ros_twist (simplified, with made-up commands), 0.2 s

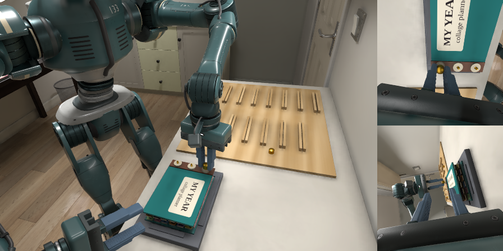R 557 -209 105, 7 99 -14, 5 -14 -99, 40. L 522 18 75, 0 -1 -100, -96 -27 0, 15. Base. Camera 863 -327 521, -63 54 -56, 68 73 -6

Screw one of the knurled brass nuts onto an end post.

right_twist: {linear: {x: 0.000, y: 0.000, z: 0.000}, angular: {x: 0.00, y: 0.00, z: 0.00}}
right_gripper: {position: 0.040}
left_twist: {linear: {x: -0.006, y: -0.002, z: -0.008}, angular: {x: 0.00, y: 0.00, z: 0.00}}
left_gripper: {position: 0.000}
cmd_vel: {linear: {x: 0.000, y: 0.000}, angular: {z: 0.00}}
